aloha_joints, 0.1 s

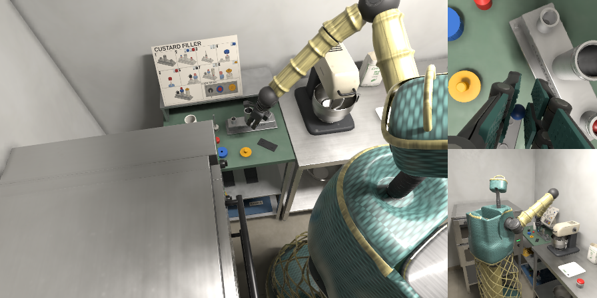R joints 128 20 32 117 87 30 68, 703 -70 133, 29 12 -95, 36 -93 -1, 16. Torso joints 778. Base. Camera 18 475 1213, 49 -26 -83, -57 -82 -8
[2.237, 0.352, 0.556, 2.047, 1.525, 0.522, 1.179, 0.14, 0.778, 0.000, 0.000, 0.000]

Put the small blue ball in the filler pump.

[2.206, 0.345, 0.598, 1.944, 1.631, 0.528, 0.986, 0.11, 0.778, 0.000, 0.000, 0.000]
